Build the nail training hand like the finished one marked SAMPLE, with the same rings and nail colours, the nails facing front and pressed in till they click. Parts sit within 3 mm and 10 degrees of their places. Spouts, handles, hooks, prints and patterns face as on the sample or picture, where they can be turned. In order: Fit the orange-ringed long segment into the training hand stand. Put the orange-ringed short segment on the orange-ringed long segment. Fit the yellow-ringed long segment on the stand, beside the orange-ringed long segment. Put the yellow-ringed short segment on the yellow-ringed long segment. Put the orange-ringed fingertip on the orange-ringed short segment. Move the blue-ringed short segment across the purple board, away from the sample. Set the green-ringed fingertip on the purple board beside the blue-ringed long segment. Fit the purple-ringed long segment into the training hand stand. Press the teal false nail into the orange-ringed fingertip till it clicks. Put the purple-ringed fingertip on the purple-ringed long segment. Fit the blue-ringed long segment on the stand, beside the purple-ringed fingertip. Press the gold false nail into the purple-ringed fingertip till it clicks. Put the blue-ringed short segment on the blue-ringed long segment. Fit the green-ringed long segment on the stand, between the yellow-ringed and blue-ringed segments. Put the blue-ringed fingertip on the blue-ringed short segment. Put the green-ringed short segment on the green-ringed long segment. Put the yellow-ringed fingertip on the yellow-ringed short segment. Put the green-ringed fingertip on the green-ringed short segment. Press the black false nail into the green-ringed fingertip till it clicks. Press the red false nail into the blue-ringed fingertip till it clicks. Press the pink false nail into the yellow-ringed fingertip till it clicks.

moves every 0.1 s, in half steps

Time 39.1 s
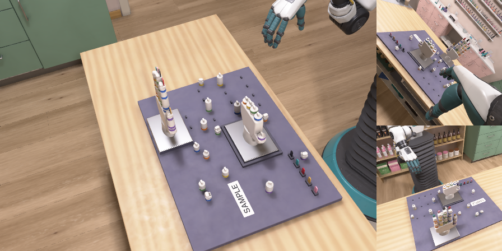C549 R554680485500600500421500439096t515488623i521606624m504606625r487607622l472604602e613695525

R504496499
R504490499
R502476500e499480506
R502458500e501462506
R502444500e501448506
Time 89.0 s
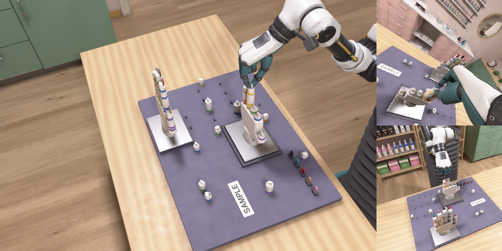C549 R522676432491600496403490480000t514542623i516556625m506545563r490543556l478542551e605683455

R501538496
R501544496
R496500497501500496500
hold
hold
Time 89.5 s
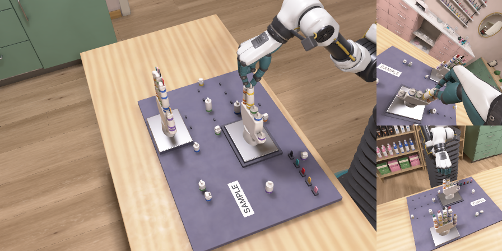C549 R522675432492600496402491480000t514541624i516555625m506545563r490543556l478542551e604683455

Rt504523489i505477489
hold
hold
R505502497502500498500
R506502497t502517493i503482493
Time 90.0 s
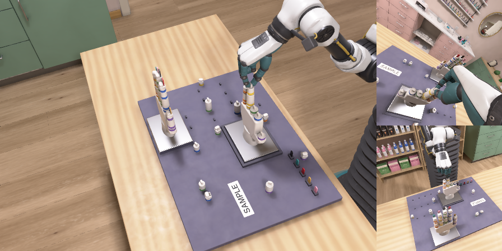C549 R522676432492600497402492480000t514542623i516555625m506545563r490543556l478542551e605683454

Rt501506498i501494498
Rt500499500i500501500
Rt501496500i500503500
Rt500494500i499504499
Rt501490501i499506500m500498504r500498504l501498504
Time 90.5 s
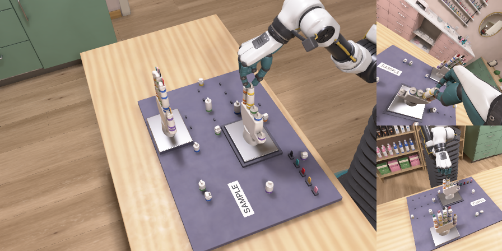C549 R522676432493600497402492480000t514538623i516559625m506545563r490543556l478542551e605683454

Rt501489501i499507500m500499503r500499503l500499503
Rt501491501i499506500m500499507r500498507l501498506
R502492498t501498501i500503500m500500504r500499504l500499503
R504472499t500501500i500499500r500500504l500500503
R506448499500498500500t500498500i500502500m500500502r500500502l500500502
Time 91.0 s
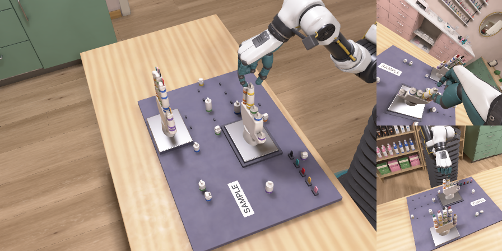C549 R522673432493600497402493480010t515530624i515565625m506544569r490541563l478540557e604683453

R516428498500490500500m500500502r500500502
R528424500500480500500i500502500m500500502r500500502
R546450500499472504500m500500502r500500502l501500501
R558486502497468506500m500500502r500499501
R564516501497464504500m500500502r500499501
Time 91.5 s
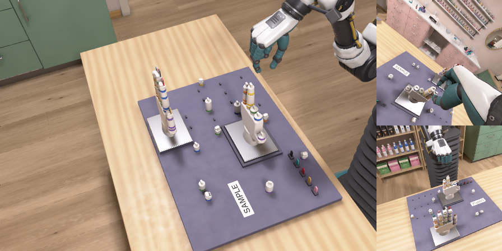C549 R532663432491599494409490460014t515527624i515568625m507543572r490540566l479540559e601680453

R561530500500462502500m500500502
R555540499502460498500l500499501
R551544499505460495500
R549546499505460493500
R549548499505460493500
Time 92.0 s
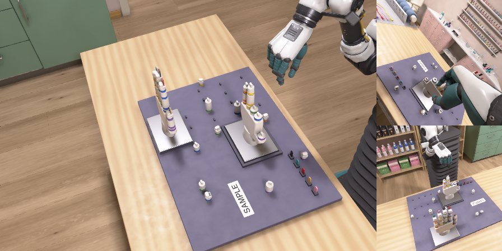C549 R546674432496600495429494430014t515527624i515568625m507543574r490540566l479539560e609688467

R547546498503462496500
R547546498500462498500
R547550498500460498500
R544552500502460498500
R540554502502460500500
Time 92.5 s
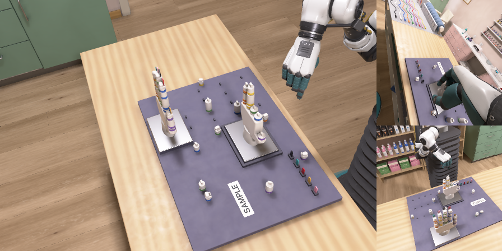C549 R557687433499600497458497410014t515527624i515568625m507543574r490540566l479539560e618691485

R536556503500460500500
R527560508500460500500
R516562512500462500500
R498560516502460500500
R481556520502460500500
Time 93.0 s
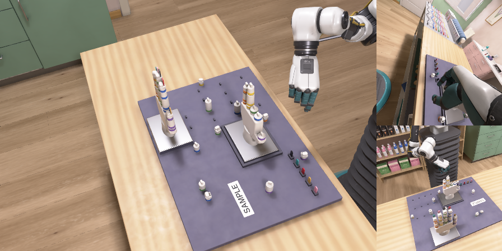C549 R561703436500600498493498400014t515527624i515568625m507543574r490540566l479539560e621689500

R463546521502460500500
R452538524500462500500
R444528523500462500500
R442526524502460500500
R436528525502462500500
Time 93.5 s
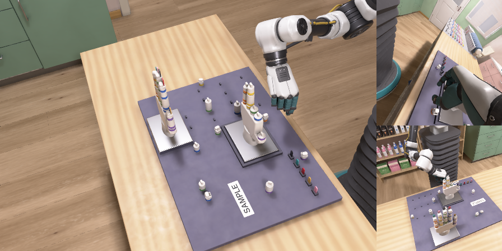C549 R548713443501600499528498404014t515527624i515568625m507543574r490540566l479539560e607683503

R432532527502466502500
R438532524502476502500
R455528518502486502500
R479516509
R495504503
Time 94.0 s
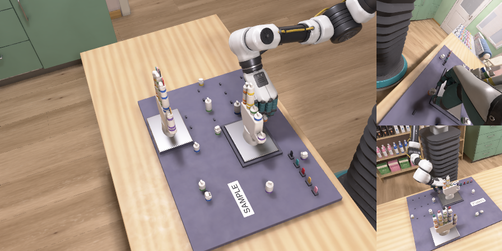C549 R535720448500600499542499409014t515527624i515568625m507543574r490540566l479539560e596680494

R502498500500500500500
hold
R502496498
R503498496500498500500
R505504495500494500500
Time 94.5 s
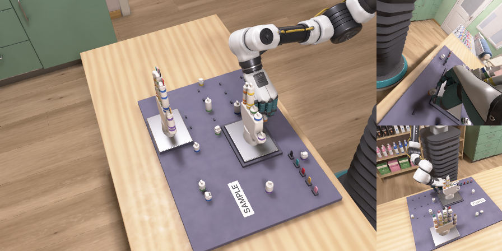C549 R536721448501600499543499410014t515527624i515568625m507543574r490540566l479539560e596680494

R507510495502494502500
R504516499502496502500
R504518501
R502518498
R502516498
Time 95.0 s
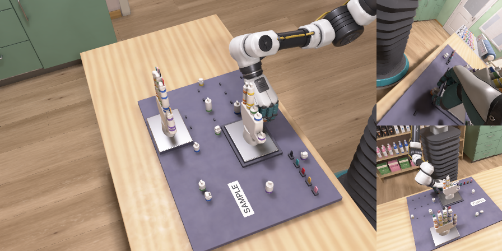C549 R536726448500600500546500411014t515527624i515568625m507543574r490540566l479539560e597681492

R502510498
R502504500500500500500
hold
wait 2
Rt500505500i500496500
hold
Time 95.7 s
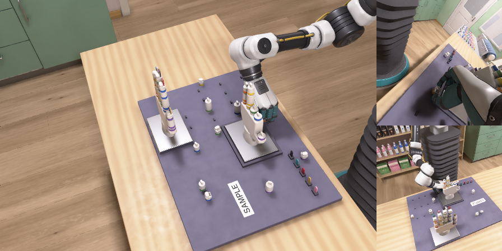C549 R536727448500600500546500411013t515528624i515567625m507543574r490540566l479539560e597681491

Ri500496500
R502498498t500504500i500496500
Rt500504500i500496500
Rt500504500i500495500
Rt500503499i500497499
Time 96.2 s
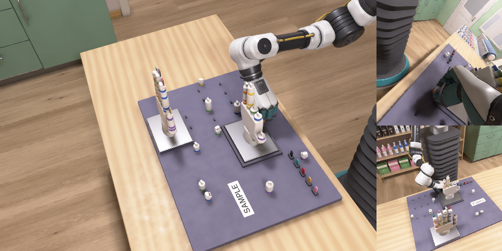C549 R536727448500600500546500411005t515533625i515562626m507543574r490540566l479539560e597681491

Rt501510496i502490496m500500498r500501498l500501498
Rt502517493i503483493m500500497r500500497l501500497
Rt502519493i503482493m500500497r500500497l501501497
R502484498m500500497r500500497l501501497
R502460498m500500497r500500497
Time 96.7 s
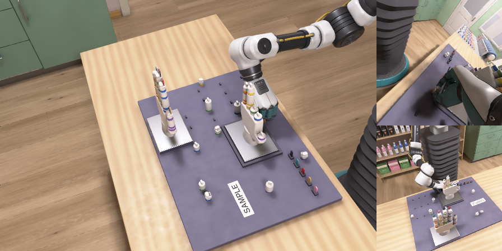C549 R536726448500600500546499411002t515535624i516560625m507544571r490540563l479540556e597681491

R502432500m500500497r500500497l500500498
R502406500m500500497r500500497l500500498
R502392498500504500500
R502382498500510500500m500500497r500501497l500501498
R502384498500520498500
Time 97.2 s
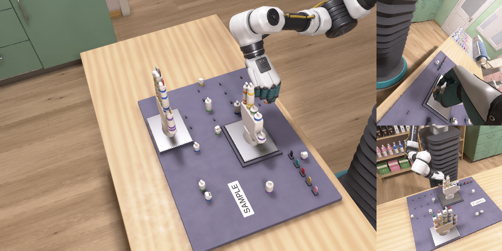C549 R536703448500600500543500410002t515535624i516560625m507544567r490540559l479540553e592676498

R502388500500530498500m500500497l500501498
R502396498498536500500m500501498r499501498
R502400498498540500500
R500404498498540500500
R499404496500540500500m500501499r500502499
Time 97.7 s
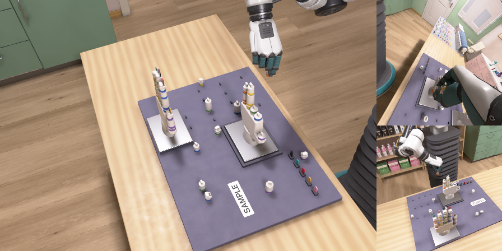C549 R536677448500600499512499401003t515535624i516560625m507545564r490542556l478541551e587665511

R497406494500540500500
R493406493500542498500
R491408491498542498500
R487408490500542500500
R486408488498540502500
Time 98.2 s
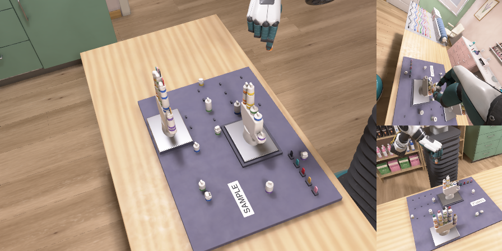C549 R534653446500600499476499403003t515535624i516560625m507546563r490543556l478541551e580658511

R482410485496538501500
R480418483492536503500
R478426485483532508500
R476432485478530511500
R472438484478530513500
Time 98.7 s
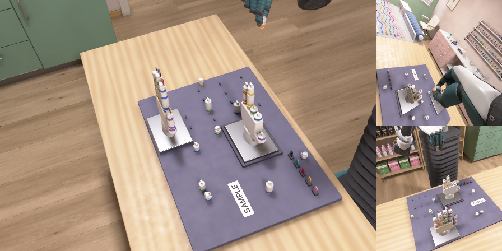C549 R527633443494599488447487416003t515535624i516560625m507546563r490543556l478541551e573653502

R470460480484532510500
R469494476495532505500
R473534476502532500500
R484568482506534497500
R493586491507538493500
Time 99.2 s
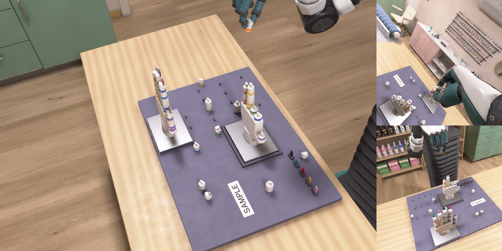C549 R519635438486598486426480436003t515535624i516560625m507546563r490543556l478541551e575662481

R499588496507540493500
R500586498510538489500
R502582498512536486500
R503586496512534484500
R503594496510530485500
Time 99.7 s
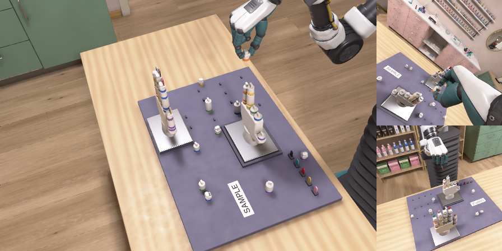C549 R519657437494600496407493463003t515535624i516560625m507546563r490543556l478541551e588674463

R502588498507522491500
R502574500505512497500
R504550501
R504522501500502500500
hold
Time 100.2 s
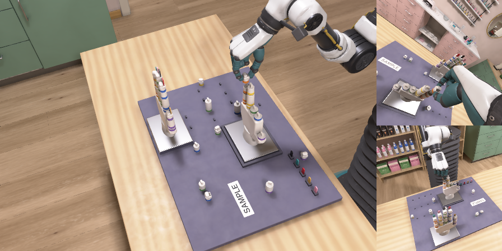C549 R519674438499600500404499473003t515535624i516560625m507546563r490543556l478541551e597681462

hold
hold
hold
R504496499500498502500
R506496497501494504500
R508498497501492504500
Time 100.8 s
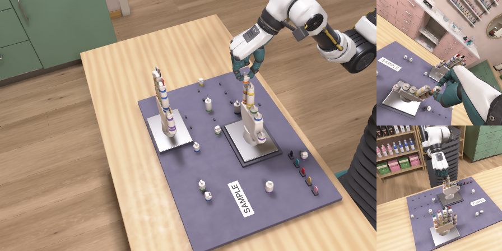C549 R519674437497600500404497471003t515535624i516560625m507546563r490543556l478541551e597681462

R506500497
R504504499
R502506498
R504508499
R504506499500500502500
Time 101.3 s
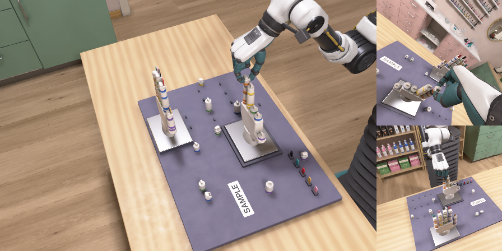C549 R520676437497600500405497469003t515535624i516560625m507546563r490543556l478541551e599682463

R506506499499498504500
R506510499
R506512499
R504514499
R504514499
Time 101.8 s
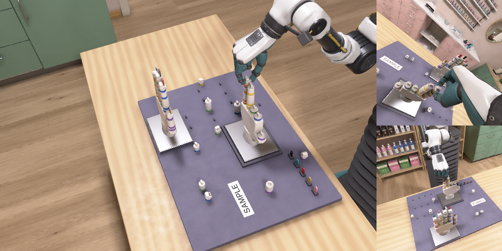C549 R520677437494600500405494469003t515535624i516560625m507546563r490543556l478541551e601683464

R502514498
R500494498
hold
R500494498
R502494498500500502500
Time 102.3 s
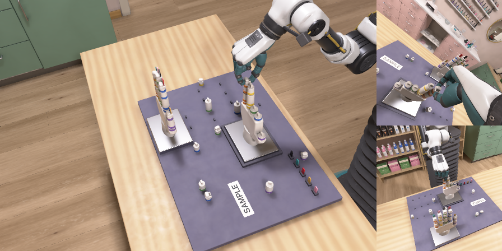C549 R520678437495600500405495469003t515535624i516560625m507546563r490543556l478541551e601683464

R504494499
hold
R504496499500500500500
R502498498
Rt501509497i501491497
Rt501500500i500500501
Rt500498500i500502500
Rt500496500i500504500
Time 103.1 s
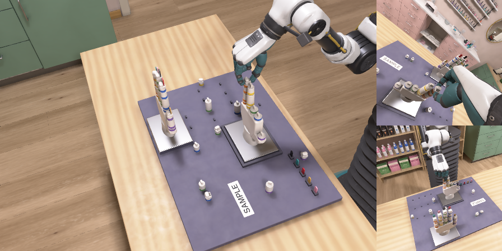C549 R520678437495600500405495469006t515533624i515562626m507546563r490543556l478541551e601683464

Rt500496500i500504499
hold
Rt500497500i500502500m500499505r500498504l500500503
Rt500497500m500498507l500499503
R504482501m499498507r500498507l501498506
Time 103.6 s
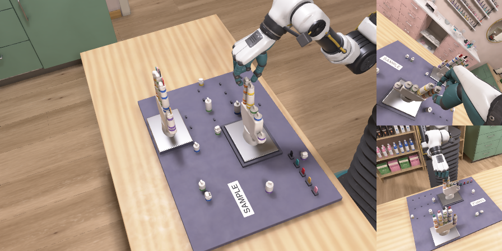C549 R520678437495600500405495469012t515528624i516566625m507544567r490542559l478541553e601683464

R504456499i499501501m499499506r500500504
R502436498500500498500t500497501i499502501m499500505r500500504l500500503
R500430498501500492500m500500502l500500502
R500444500499500490500m500501502r500500502
R502468500
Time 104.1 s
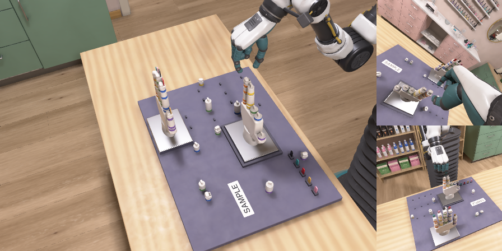C549 R520665437499600500405499469016t515525625i515569626m506543573r490541564l478539559e592677461

Rr500499501l501500501
Rr500499501
hold
hold
hold
R503498496
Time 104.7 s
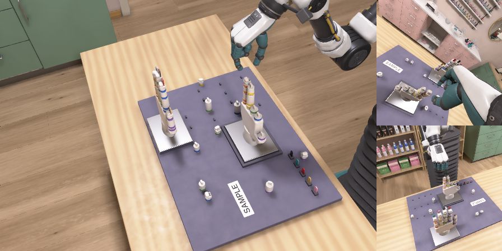C549 R520664437500600499405500469017t514524625i515569626m506544574r490540566l479539559e591676461

hold
hold
hold
B501503500
B505512500
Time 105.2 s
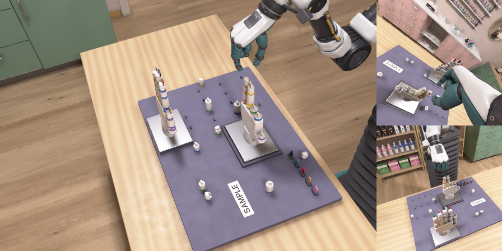C549 R520664437500600499405500469017t514524625i515569626m506544574r490540566l479539559e591676460

B511525500
B516538500
R502498482 B520548500
B522554500
B523557500
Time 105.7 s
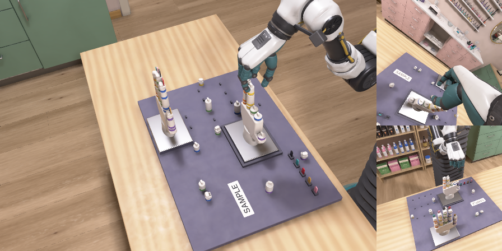C549 R523664413500600500405499468017t514524625i515569626m506544574r490540566l479539559e594676436

B523556501
B521550501
B518544500
B514534500
B508520500
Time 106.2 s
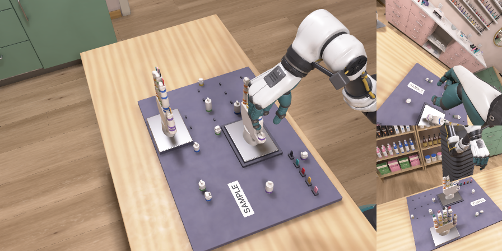C549 R526664386500600500405500468017t515524625i515569626m506544574r490540566l479539559e597676411

B503508500
hold
hold
hold
hold
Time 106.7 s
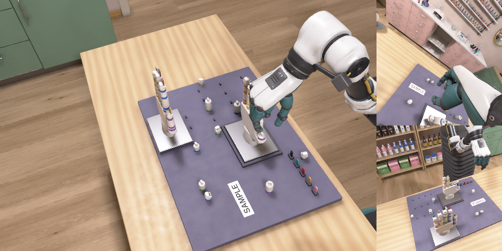C549 R526664386500600499405499469017t515524625i515569626m506544574r490540566l479539559e597676409

hold
hold
hold
hold
hold
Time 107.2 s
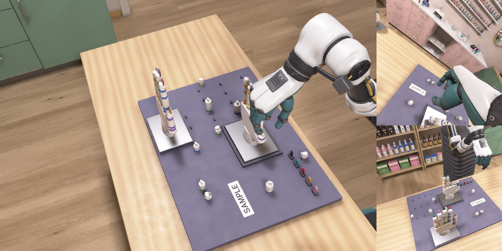C549 R526664384500600500405500468017t515524625i515569626m506544574r490540566l479539559e597676408

R502496500
R495492505
R484490512500502500500
R468508528500508500500
R456530538500514500500
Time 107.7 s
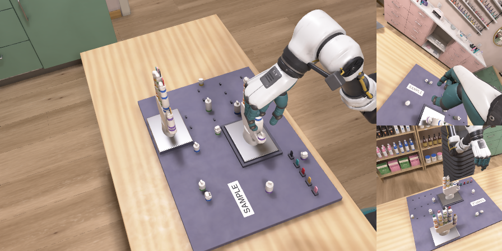C549 R523664387500600499404500471017t515524625i515569626m506544574r490540566l479539559e595675413

R449552547500522500500
R445562551500526502500
R445566549500528502500
R445568547502530500500
R445568547502530500500
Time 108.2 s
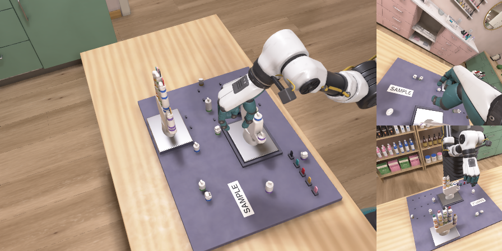C549 R508681400500600500400500493017t515524625i515569626m506544574r490540566l479539559e595676424

R445570547500530502500
R445570547500530502500
R447570549502530502500
R447568547502530502500
R447572545500530502500
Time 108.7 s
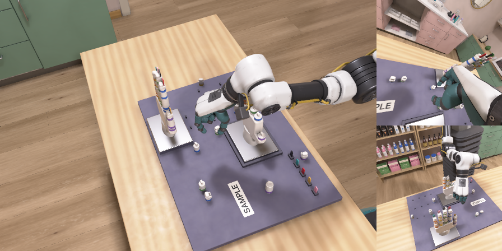C549 R493700413500600500402500519017t515524625i515569626m506544574r490540566l479539559e592674426

R450572542500528502500
R454570538502524502500
R468560528502514502500
R479546517500506500500
R493524507
